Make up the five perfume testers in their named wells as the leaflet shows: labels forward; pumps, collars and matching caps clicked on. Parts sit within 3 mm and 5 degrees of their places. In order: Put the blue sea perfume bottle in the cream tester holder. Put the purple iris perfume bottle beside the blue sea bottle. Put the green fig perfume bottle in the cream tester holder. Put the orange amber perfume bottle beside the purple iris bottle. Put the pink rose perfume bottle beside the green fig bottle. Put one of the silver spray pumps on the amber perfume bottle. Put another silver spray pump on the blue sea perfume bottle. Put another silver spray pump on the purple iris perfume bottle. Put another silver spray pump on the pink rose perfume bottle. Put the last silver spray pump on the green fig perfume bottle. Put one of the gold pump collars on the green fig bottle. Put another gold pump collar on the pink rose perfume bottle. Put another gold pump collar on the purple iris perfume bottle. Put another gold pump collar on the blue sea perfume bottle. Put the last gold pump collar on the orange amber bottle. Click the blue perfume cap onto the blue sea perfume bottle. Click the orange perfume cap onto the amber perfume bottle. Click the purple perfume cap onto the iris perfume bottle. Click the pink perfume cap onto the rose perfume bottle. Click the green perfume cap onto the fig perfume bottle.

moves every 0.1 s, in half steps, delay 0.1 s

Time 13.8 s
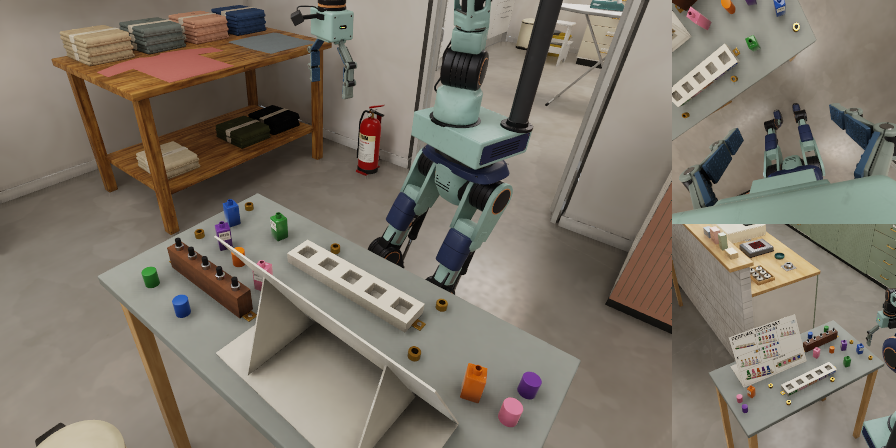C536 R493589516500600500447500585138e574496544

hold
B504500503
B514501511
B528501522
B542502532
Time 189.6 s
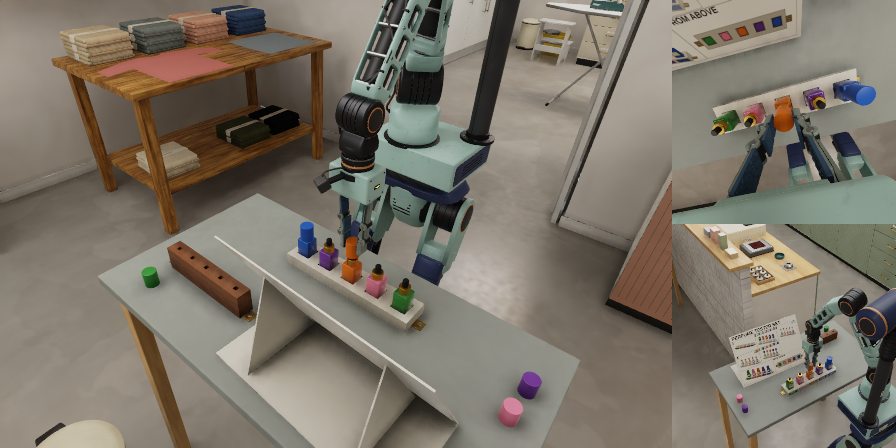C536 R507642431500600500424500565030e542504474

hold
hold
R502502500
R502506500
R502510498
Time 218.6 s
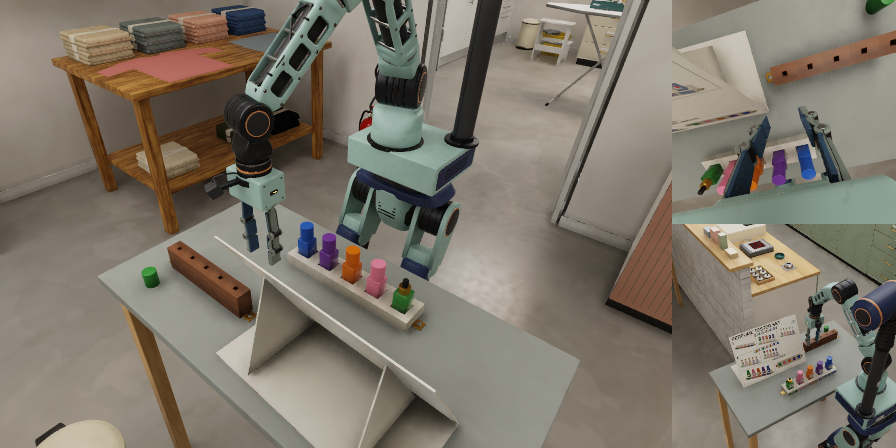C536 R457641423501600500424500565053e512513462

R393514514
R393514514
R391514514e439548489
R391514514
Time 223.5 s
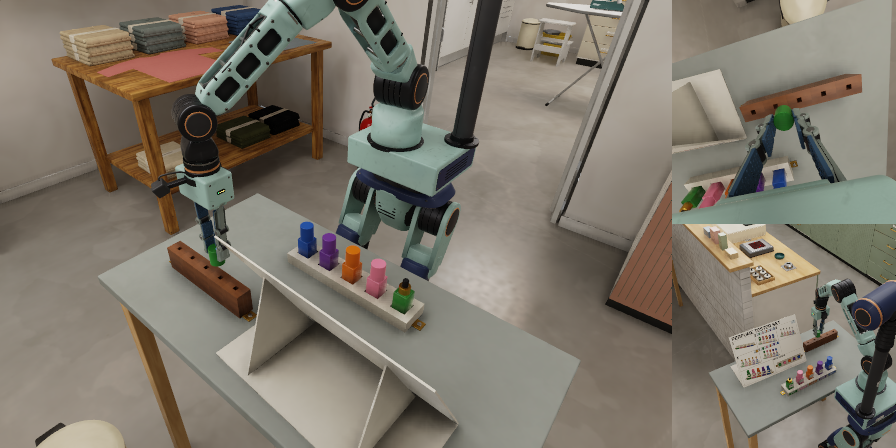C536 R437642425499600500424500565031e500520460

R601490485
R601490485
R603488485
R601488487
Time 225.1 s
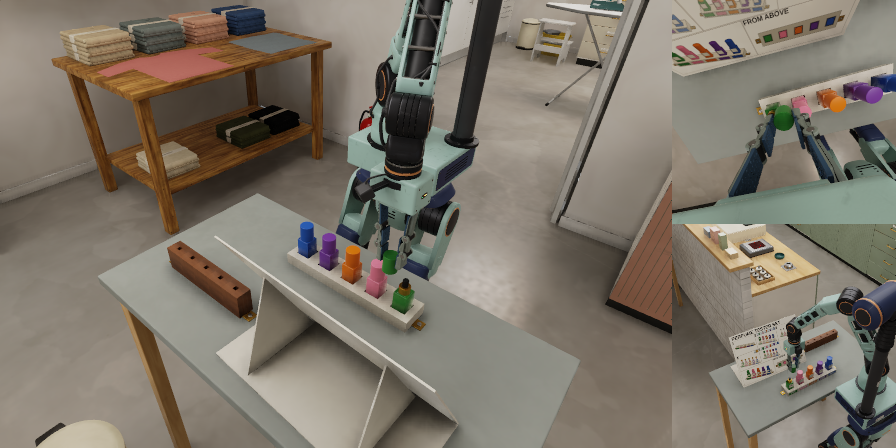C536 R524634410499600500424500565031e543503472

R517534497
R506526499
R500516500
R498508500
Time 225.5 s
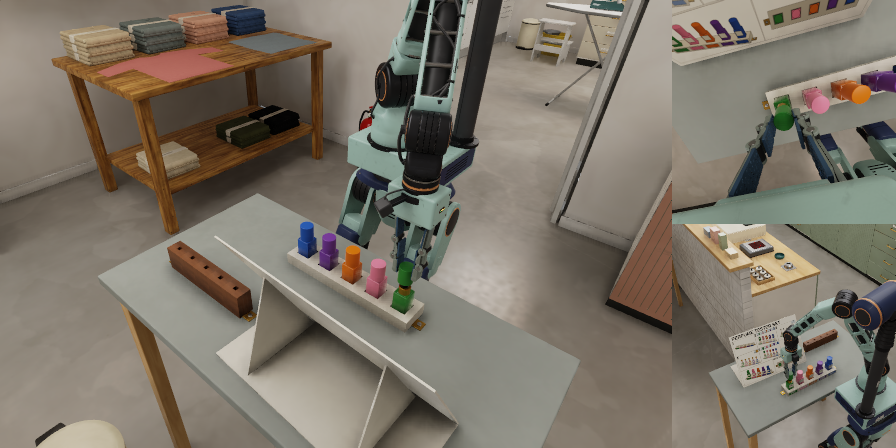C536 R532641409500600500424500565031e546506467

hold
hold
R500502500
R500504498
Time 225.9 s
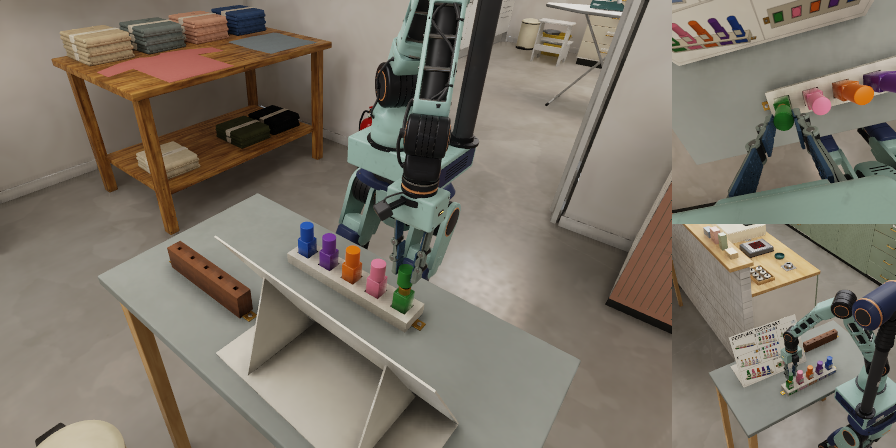C536 R532642409500600500424500565031e546506466

R501508496
R501510496
R500510498
R500510500
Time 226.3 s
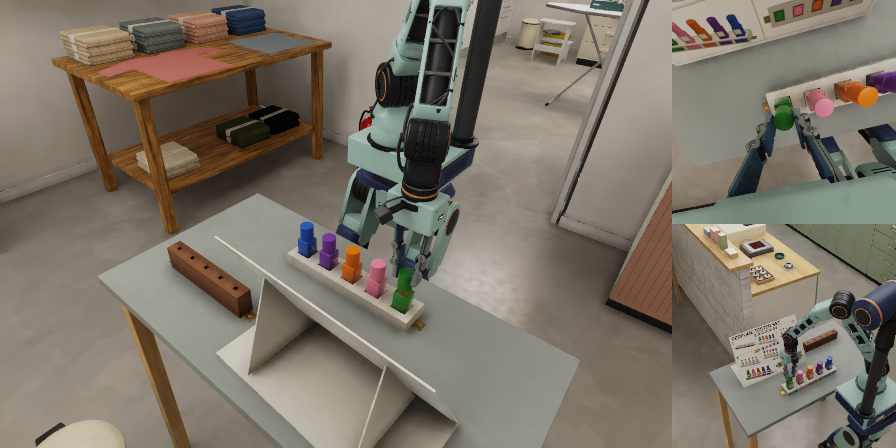C536 R532644408500600500424500565031e546507465

R500510500
R500510500
R500510500
R500510500
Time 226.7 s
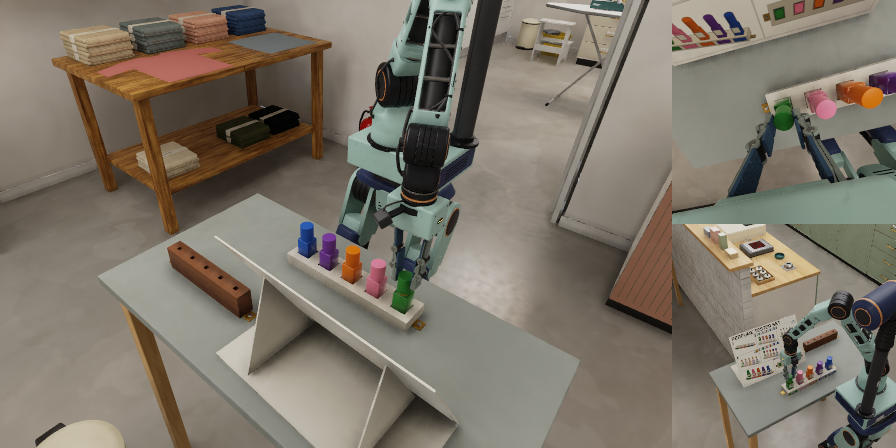C536 R532646408500600500424500565031e546508464

R500510500
R500510500
R500512500
R500516500
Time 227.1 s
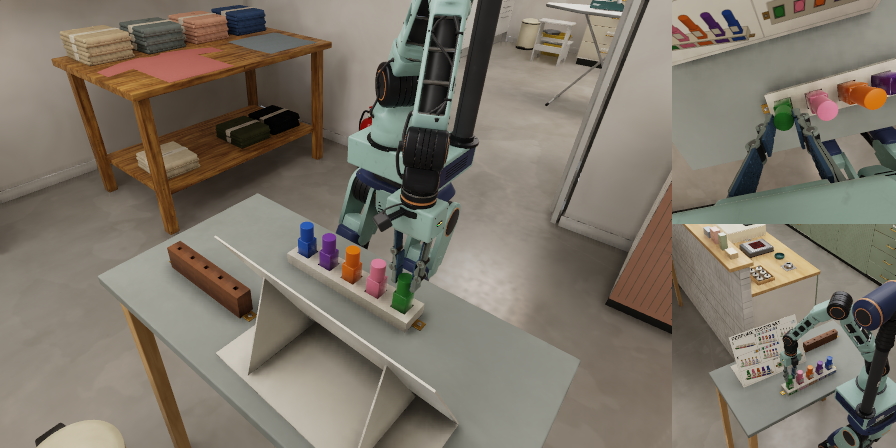C536 R532647408500600500424500565031e546509462

R500518500
R500524500
R500502498
hold
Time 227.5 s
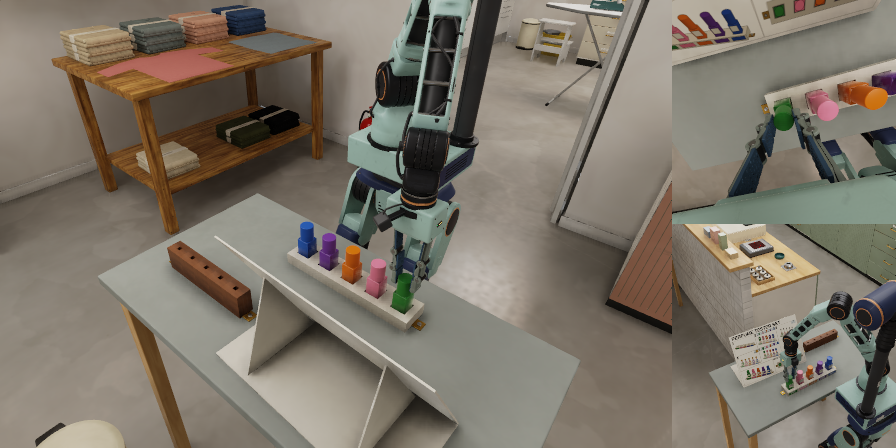C536 R533647408500600499424500565031e546509462

hold
hold
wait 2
R500502500500500500516
hold
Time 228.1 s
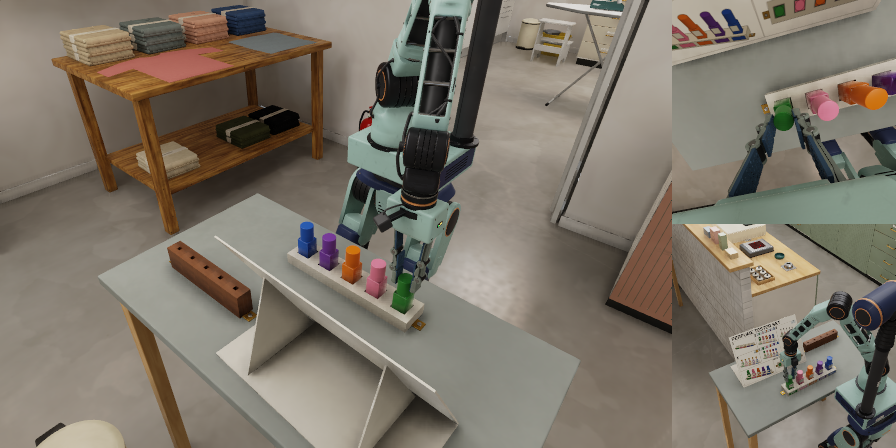C536 R533647408500600500424500565031e546509462

hold
hold
R500498500
R500486500
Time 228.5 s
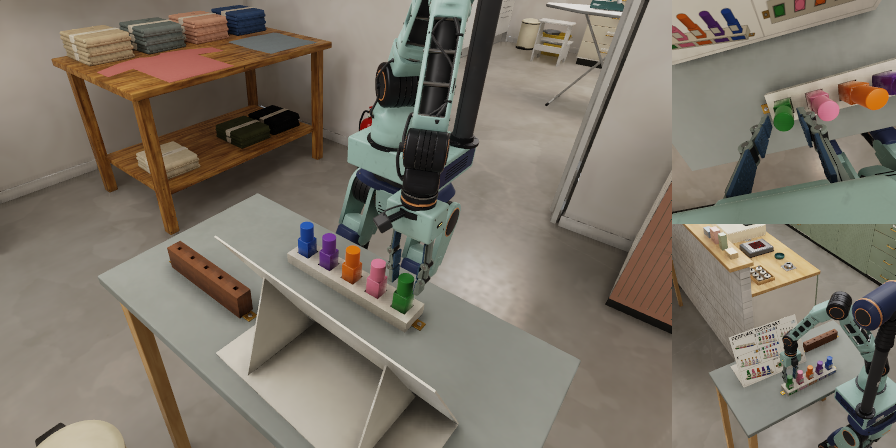C536 R533648408500600500424500565047e546509462

R500470500
R500450500
R500436500
R500434502
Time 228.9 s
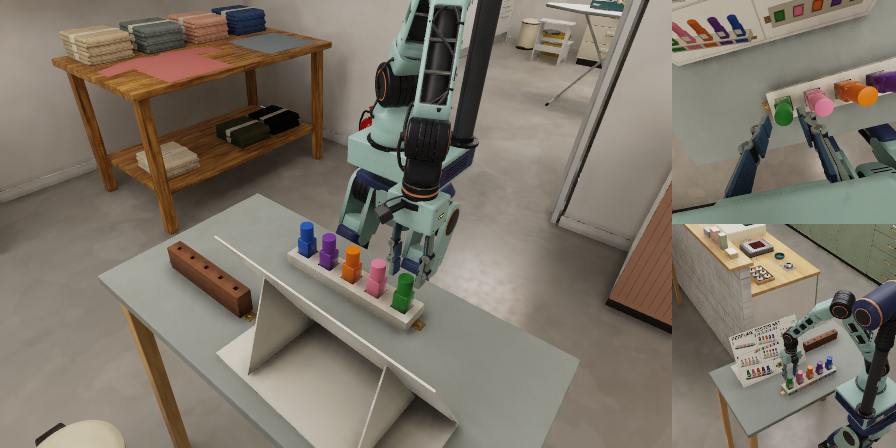C536 R533641408500600499424500565047e545506467

R500446502
R500462500
R500474498
R500484500
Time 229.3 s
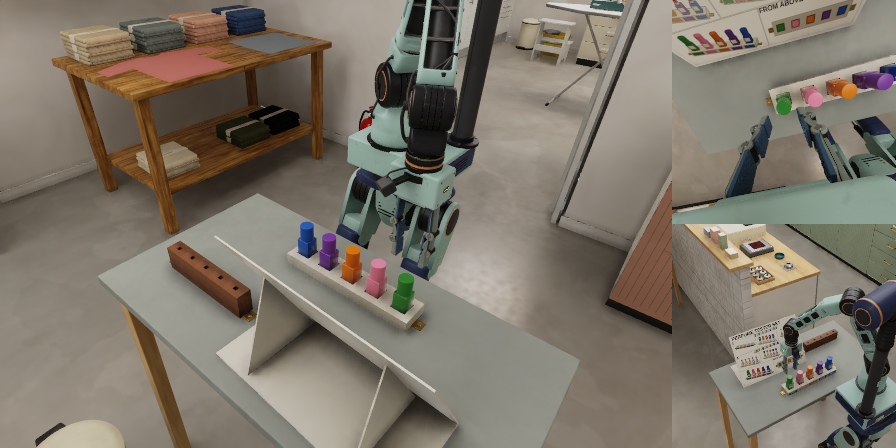C536 R533630409500600499424501565047e544502475

R500492500
hold
hold
hold
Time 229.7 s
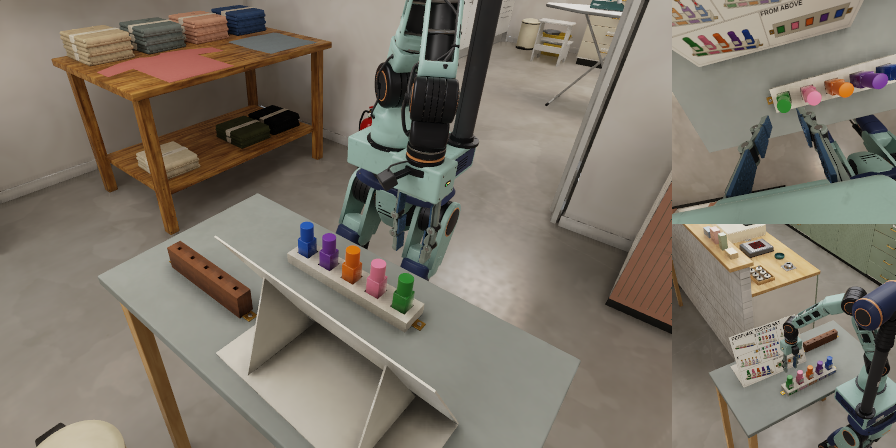C536 R533627408500600500424500565047e544501476

hold
hold
hold
hold
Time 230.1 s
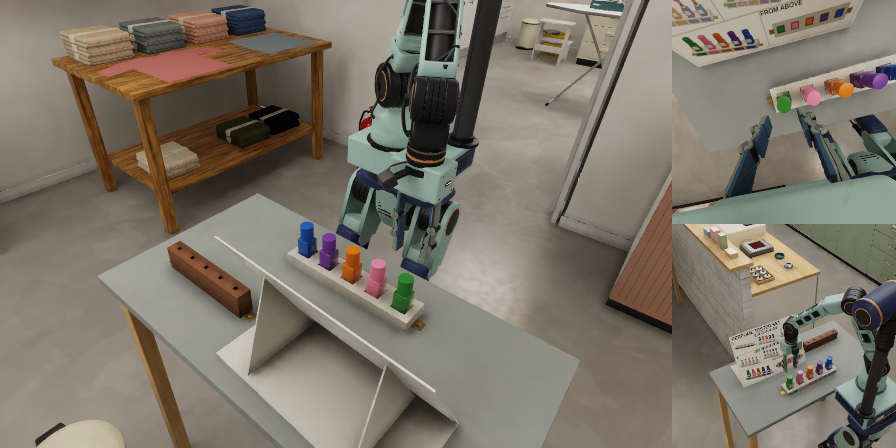C536 R533627408500600500424500565047e544501476

hold
hold
hold
hold
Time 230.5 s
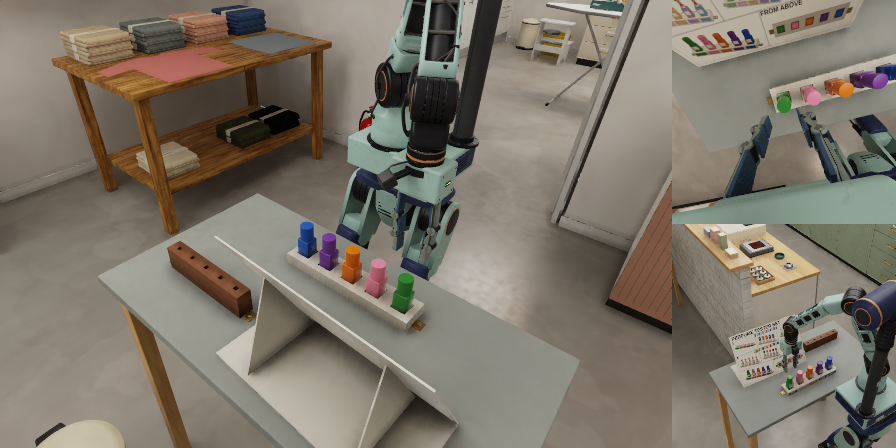C536 R533627408500600500424500565047e544501476

done
